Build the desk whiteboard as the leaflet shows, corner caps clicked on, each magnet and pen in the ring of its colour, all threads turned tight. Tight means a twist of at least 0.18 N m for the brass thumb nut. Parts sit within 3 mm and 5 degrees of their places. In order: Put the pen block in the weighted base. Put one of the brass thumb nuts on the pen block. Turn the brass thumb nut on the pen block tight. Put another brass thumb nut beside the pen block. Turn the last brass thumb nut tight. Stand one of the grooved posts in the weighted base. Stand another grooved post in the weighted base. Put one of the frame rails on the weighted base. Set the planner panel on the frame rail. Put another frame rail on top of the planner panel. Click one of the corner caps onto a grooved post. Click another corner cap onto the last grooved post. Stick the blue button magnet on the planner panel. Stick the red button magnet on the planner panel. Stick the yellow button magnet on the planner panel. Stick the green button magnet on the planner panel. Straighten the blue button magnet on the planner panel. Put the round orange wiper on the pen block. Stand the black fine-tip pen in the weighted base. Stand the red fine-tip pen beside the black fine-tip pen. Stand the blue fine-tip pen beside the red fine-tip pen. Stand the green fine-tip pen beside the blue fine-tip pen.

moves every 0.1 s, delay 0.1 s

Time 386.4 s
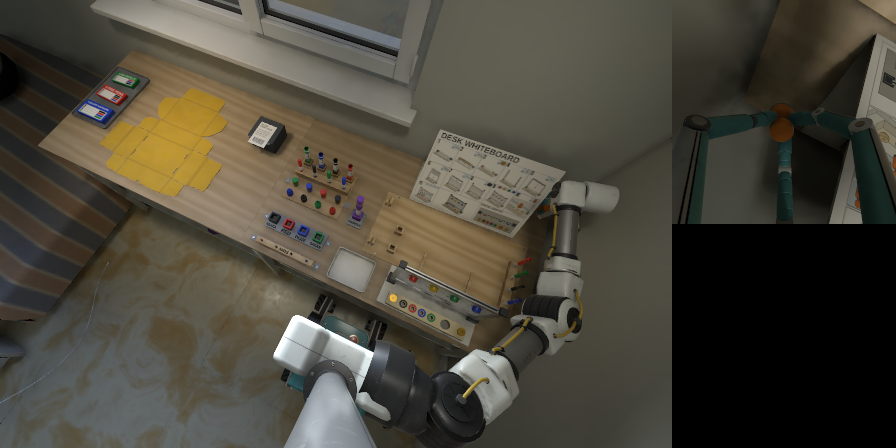C569 R693745364521593530412504548015t500485698i509506697m487508699e627681264

R497450500t500511497i492495497m514486493e506478503
R496447500t500509498i496497499m511487495e506475505
R495444501
R494441501t500510497m511487494
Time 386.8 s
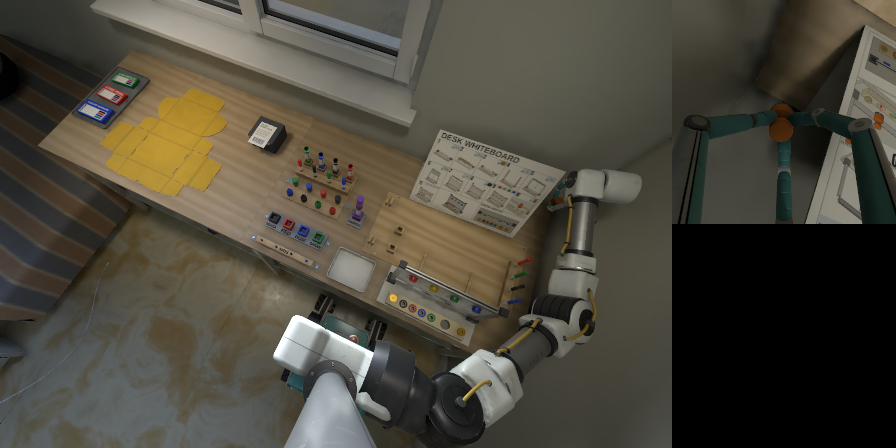C569 R692731364521593530412504548015t500484698i509506697m487508699e629676264

R491440503
R488440505
R485443506
R482448507
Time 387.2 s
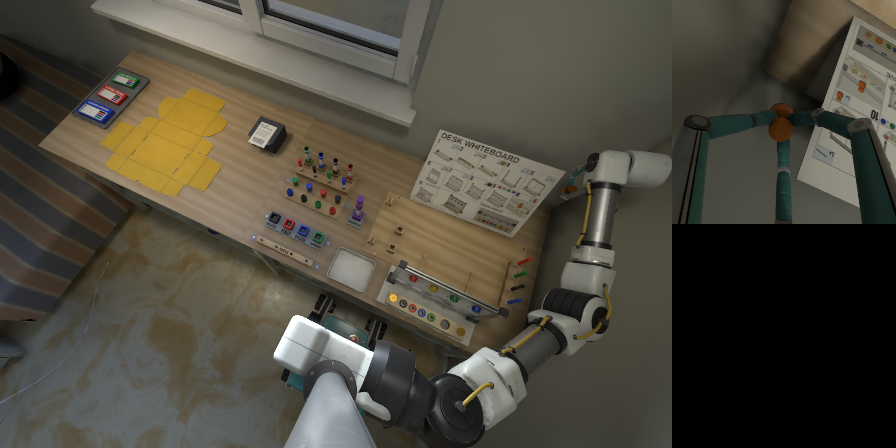C569 R690711365521593530412504548015t500484699i509506698m487507699e630668266

R481458507t499511496i497497499m512487494
R483468506
R488479504
hold
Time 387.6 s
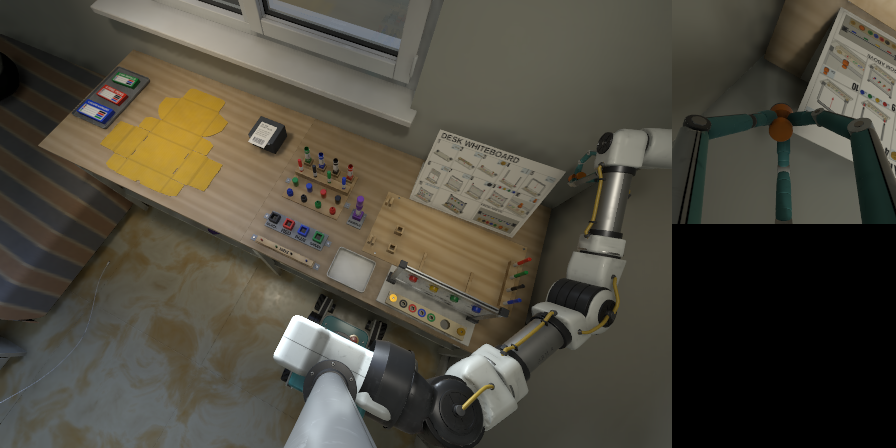C569 R685696368521593530412504548015t500484698i509506698m487507699e629662270

hold
R498498499t499511497i498497499
hold
hold
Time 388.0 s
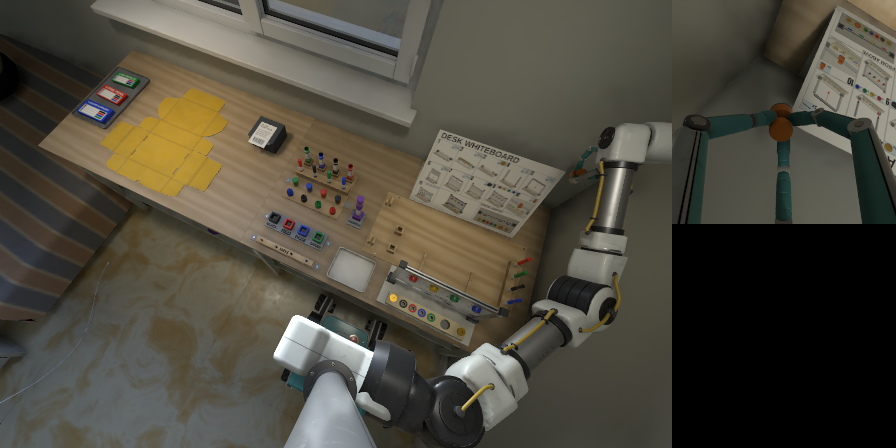C569 R684694368521593530412504548015t500484698i509506698m487507699e629660271

R498496499
R498491499t499510497m513487493e497494503
R498484499e495487504
R498476499e493480506
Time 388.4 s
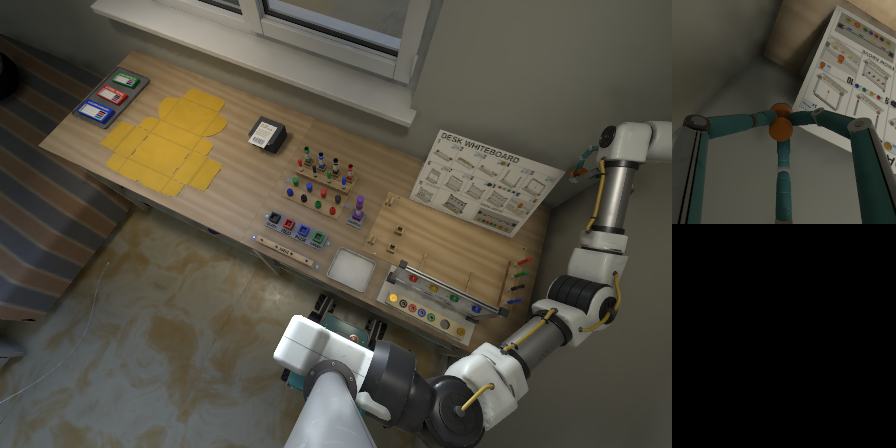C569 R684693369521593530412504548015t500484698i510505698m487507699e629660271

R498470498e492476507
R498471499e492475507
R498473499e493475506
R498476499e494476505
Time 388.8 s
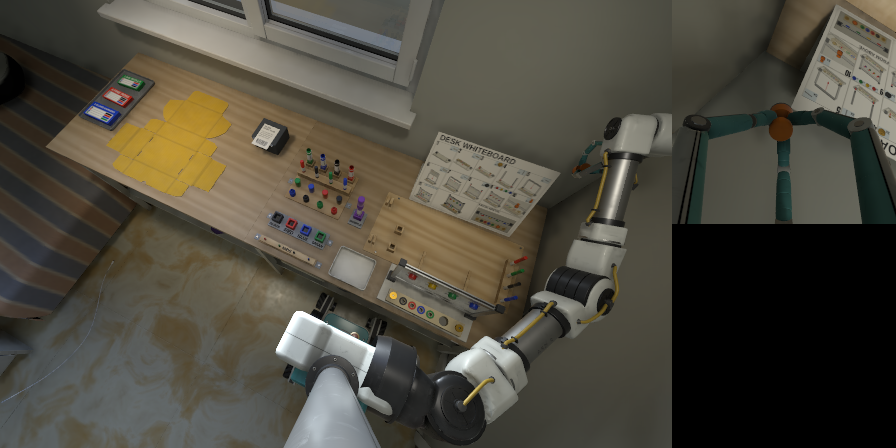C569 R686691372521593530412504548015t500484698i510505698m487507699e628659276

R498477499e494477504
R498476499e494476505
R498475499t499510497i499498500e495475504
R498475499e495475504
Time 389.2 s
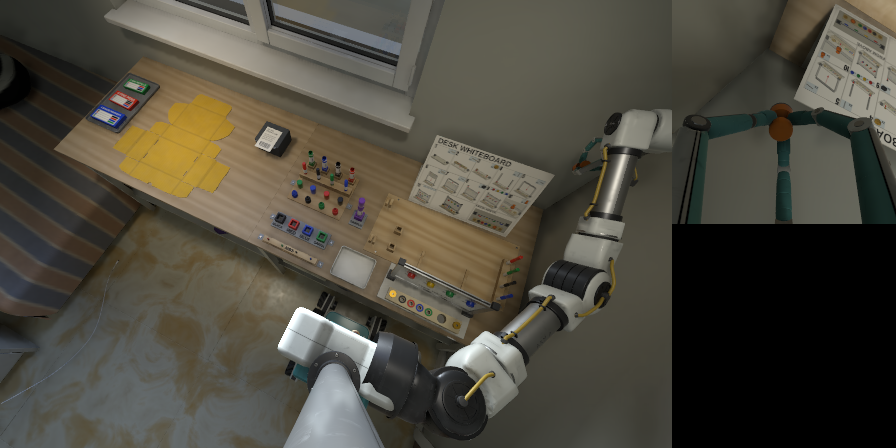C569 R687691374521593530412504548015t500484698i510505698m487507699e628661279

R498475499e496474504
R498476500e495475504
R498475500e496474505
R497477499e496477504
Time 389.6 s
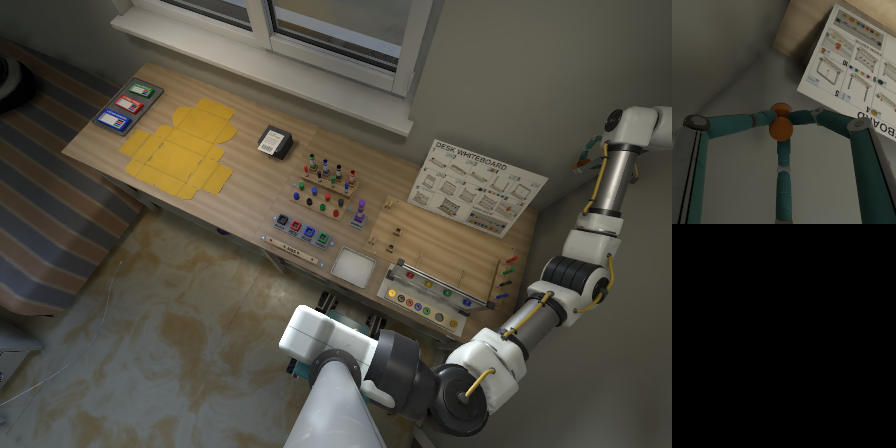C569 R687691376521593530412504548016t500484698i510505698m487507699e628661282

R498475499e496476504
R498477498e496477504
R498475499e496475505
R498476499e496475504
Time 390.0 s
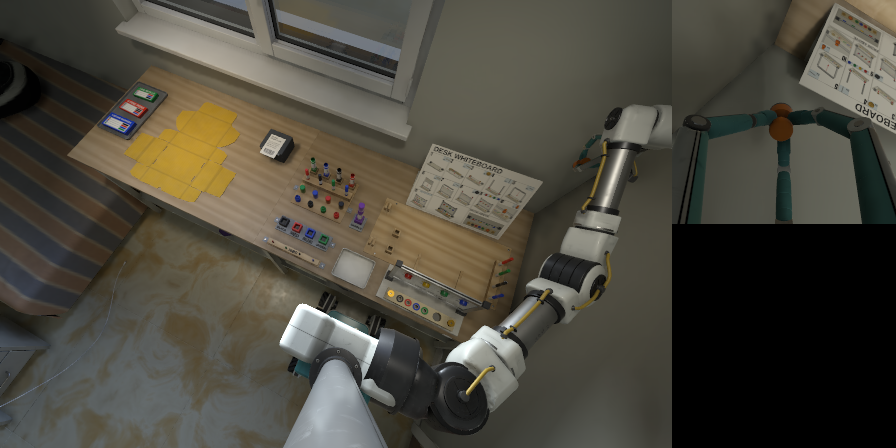C569 R688691377521593530412504548016t500484698i510505698m487507699e627661283

R498479499e497478503
R497487499e497486504
hold
R498498499
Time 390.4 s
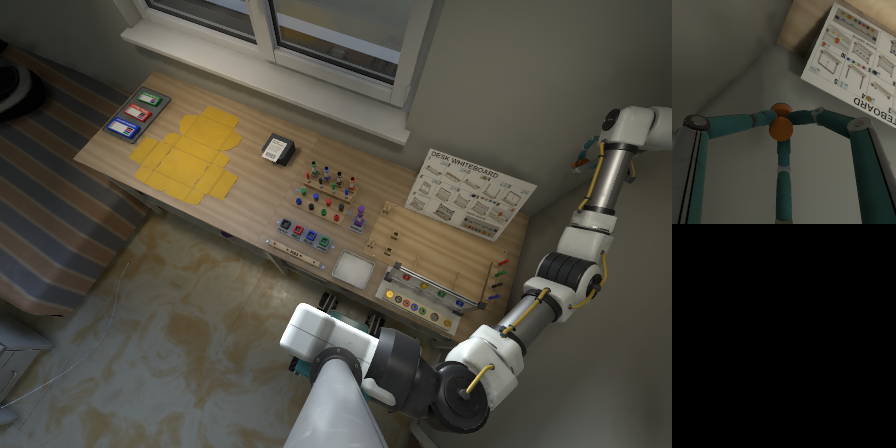C569 R688693377521593530412504548016t500484698i510505698m487507699e626662284

hold
hold
hold
hold
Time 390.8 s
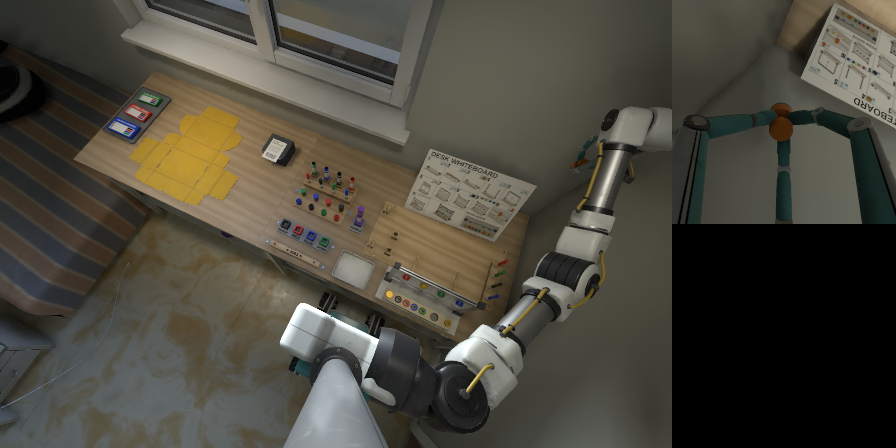C569 R688693377521593530412504548016t500484698i510505698m487507699e626662284

B497504500
B491514500
B483528500
B475540500
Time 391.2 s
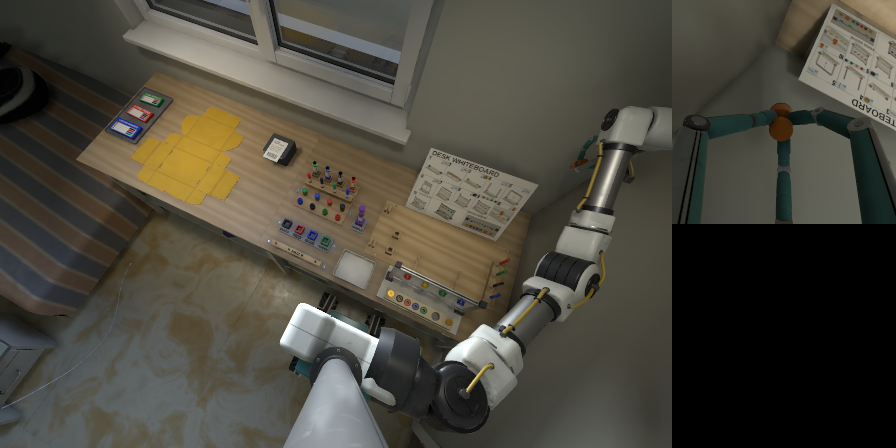C568 R686695377520593530412504548016t500484698i510505698m487507699e624662285

B470547500
B469549500
B471545500
B476536500
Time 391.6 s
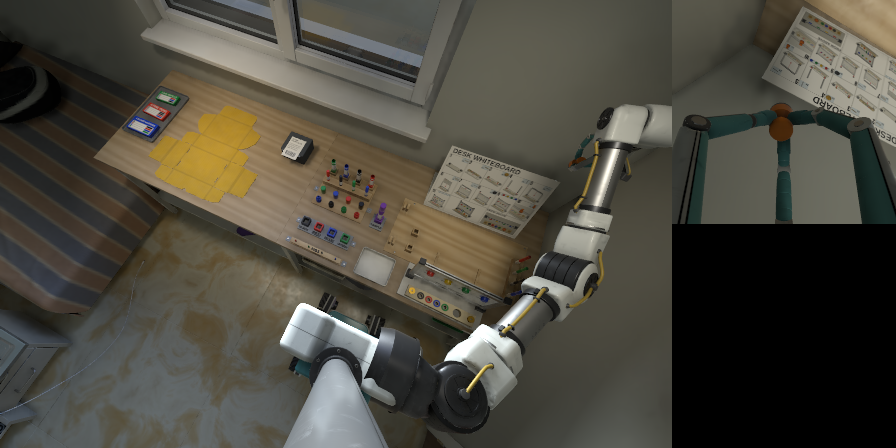C568 R685693378521593530412505548016t500484698i510505698m487507699e628663286

B484523501
hold
hold
hold
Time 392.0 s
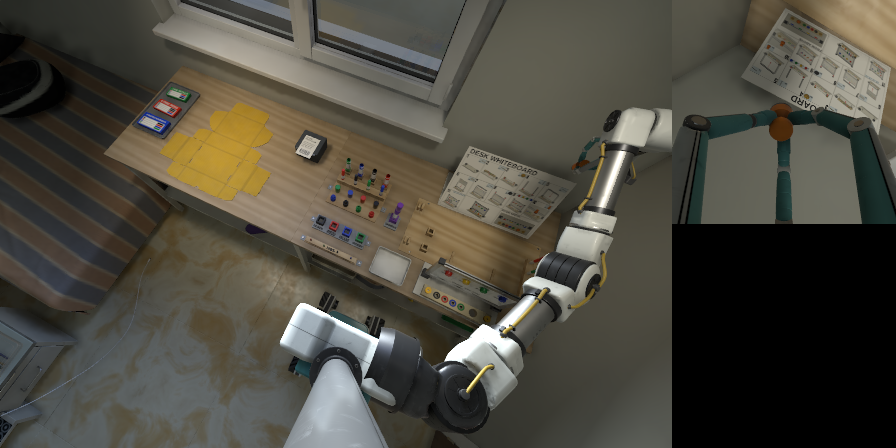C569 R692692376522593529413505548016t500484698i510505698m487507699e632662283

hold
hold
hold
hold
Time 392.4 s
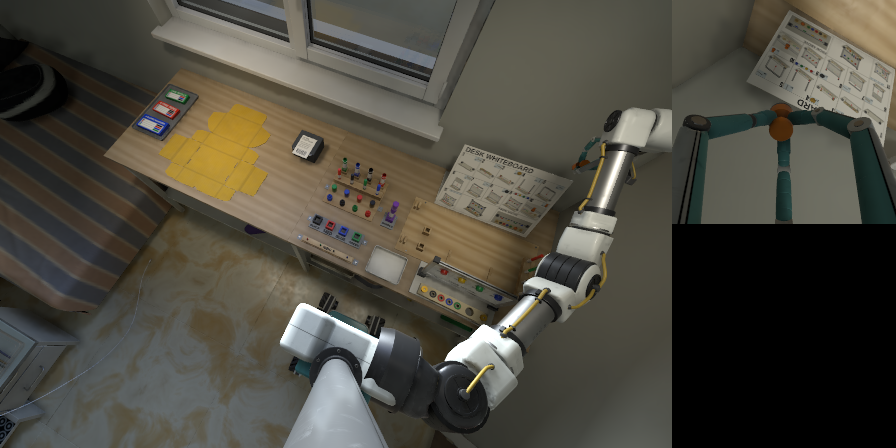C568 R688694377520593530412504548016t500484698i510505698m487507699e625662285

hold
hold
hold
hold
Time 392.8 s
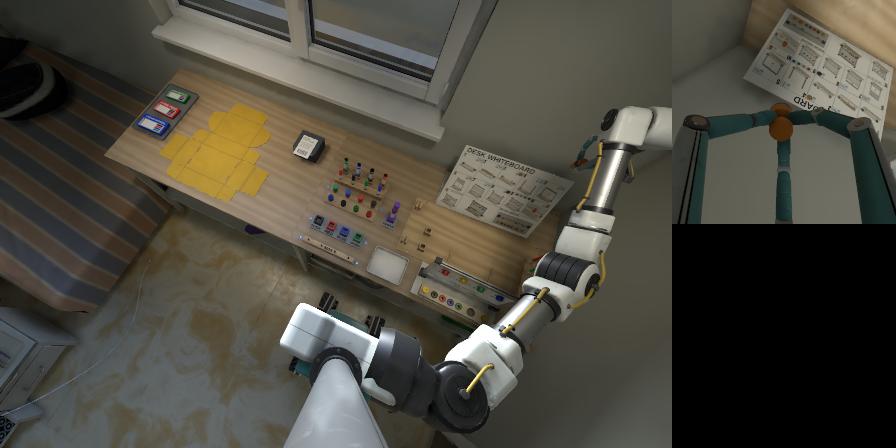C569 R688693377521593529412504548016t500484698i510505698m487507699e626662284

hold
hold
R502502489
R507507477
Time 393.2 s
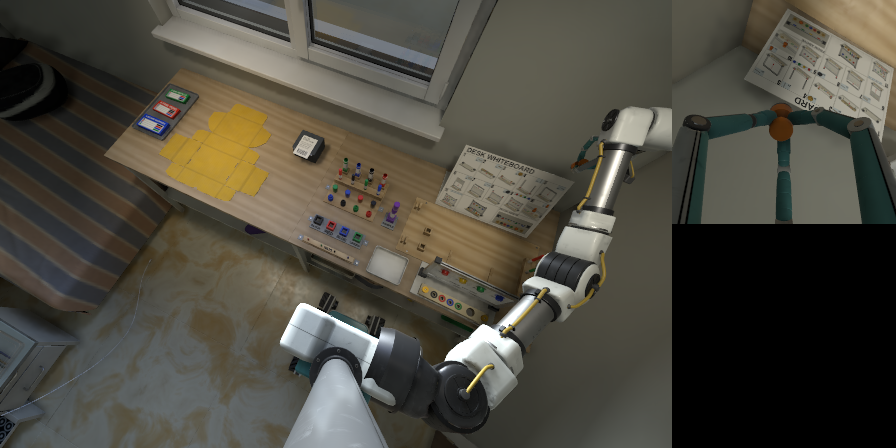C569 R688693377521593530412504548016t500484698i510505698m487507699e626662284

R513515458500501500500t499511497
R517521444500502501500
R515526433500504502500
R510529428500507503500t499511496m511487494
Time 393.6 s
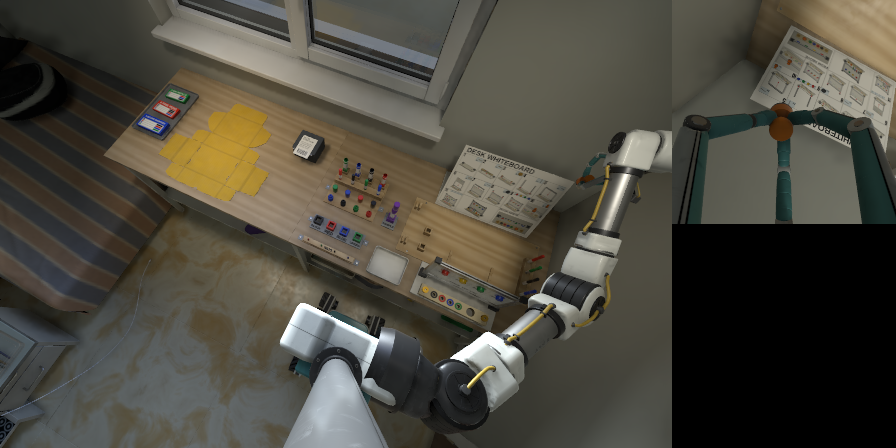C569 R693699363521593529413504549016t500484699i510505698m487507699e631669274

R501531426500509504500
R494532426500511505500
R487532427500514506500
R482533428500516507500t499513496i496497498m512486494
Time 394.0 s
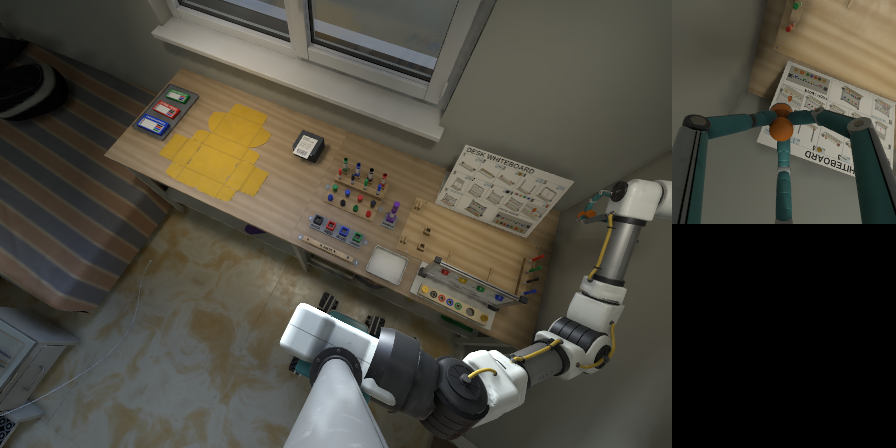C569 R693712335520594527420499561016t500484698i510505699m487507699e637684244

R478533429499518508500t499514495i493496497m514485492
R475533431499518508500t499515495i491494497m516483492
R472533432499519508500t499515495i492495497
R470534433499520508500t499515495e483515434
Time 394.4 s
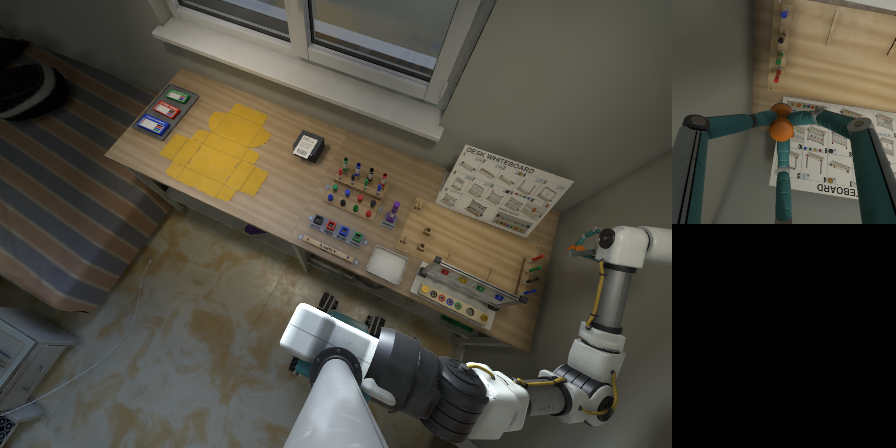C568 R686723315518595524433493574015t500485698i509505698m486507699e636689224

R468535434498521508500t499515495i493495497m517484491e476523442
R466536435498522508500e469531451
R465536436498523508500
R464537435498524507500e463523449
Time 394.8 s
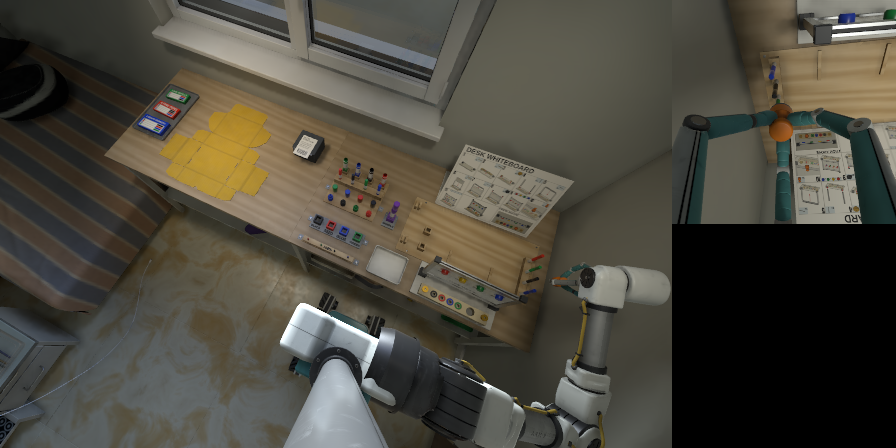C568 R675735293514597520455489588015t500485698i509505698m486507699e628696203

R463538437497524507500t499514495i494495497e464510444
R461538438497524507500e462507445
R459539442497525507500t499509498i500498500m512489495e460505449
R458541445497526507500t499509497e454513456
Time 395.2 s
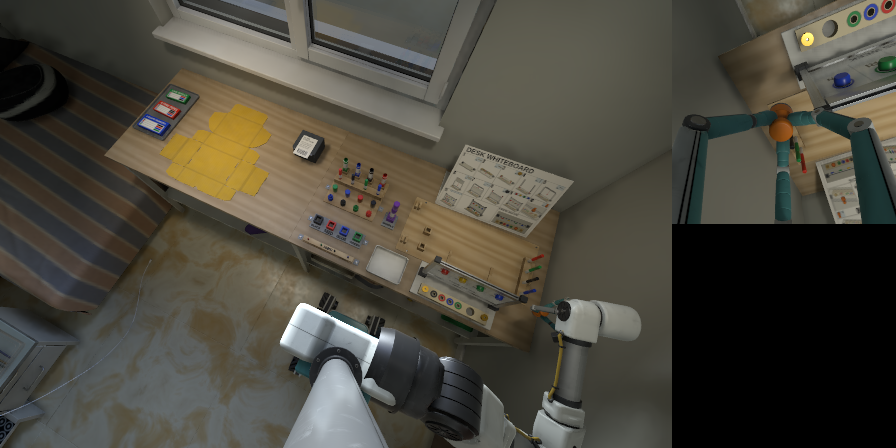C568 R663748271511598514482488598015t500485698i509505698m486507699e615703185

R455544450496527506500t499510497m512488494
R453546458496528506500t499512496m513487493
R454545474496527505500
R458542492497524505500
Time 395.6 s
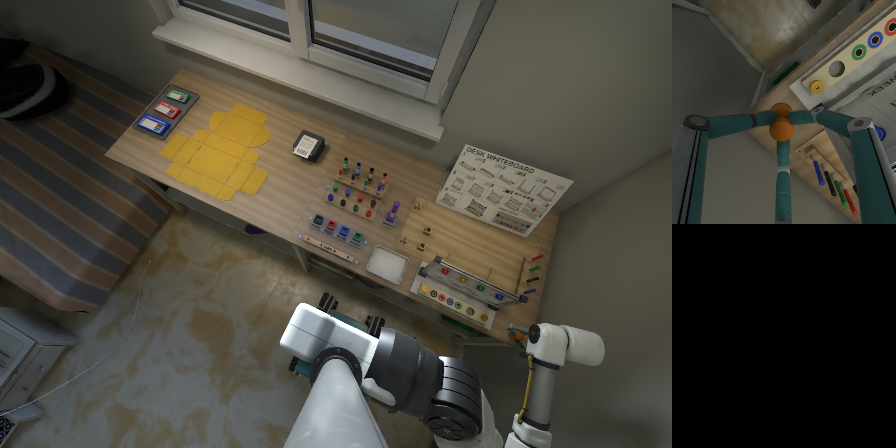C568 R648764255507599508515491598016t500485698i511505698m486507699e598708173

R463539517497521504500t499510497i498499499m512488494
R469537537497518503500
R475533554497514502500t499511497
R481529562498509501500e511528552
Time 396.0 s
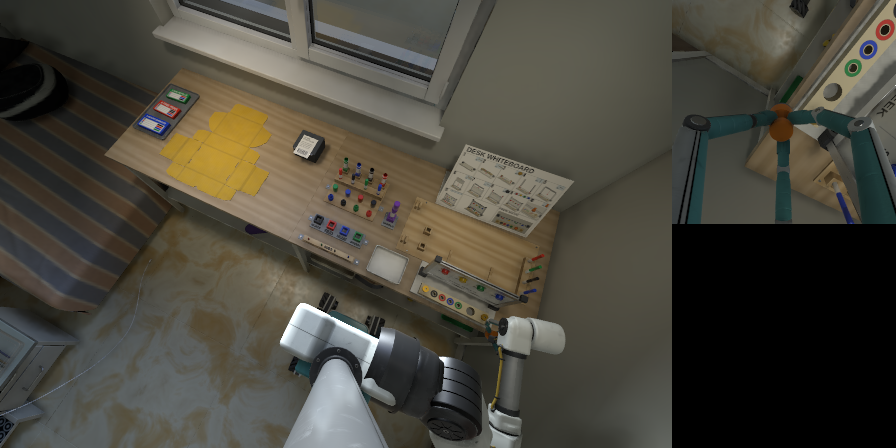C568 R636777260504600503540496592016t500485698i511505698m486507699e591717176

R487523557500505501500
R492519545
R496517526t499511496i497498499m513487493
R498517512t499511497i498499500m512487494
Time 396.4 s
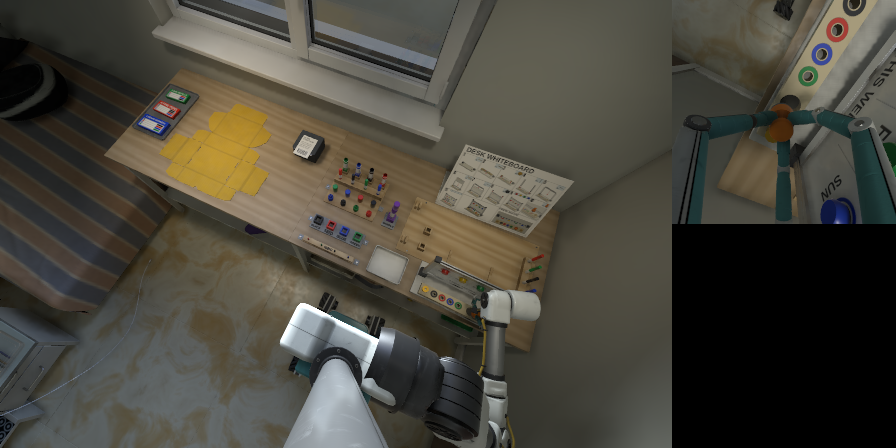C568 R632787278503600501545497589016t500485698i511505698m486507699e595726193

R498514503t499511497
R498509500500500500500
R498504499
R499502500
